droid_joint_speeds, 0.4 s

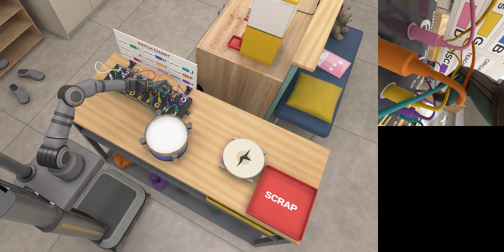R joints -18 62 -36 76 -81 30 64, 649 -217 102, -3 -90 -44, 99 -9 11, 1, tips 7 29 104, 14 47 106, 5 38 53. Torso joints 579. Base. Camera 8 -680 1259, 39 22 -89, 48 -87 0

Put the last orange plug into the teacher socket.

[0.00, -0.01, 0.00, 0.01, 0.00, 0.00, 0.01, 1.00, -0.004, -0.032, 0.019, -0.006, 0.032, 0.024, 0.000, 0.000, 0.000, 0.000, 0.000, 0.000, 0.000]
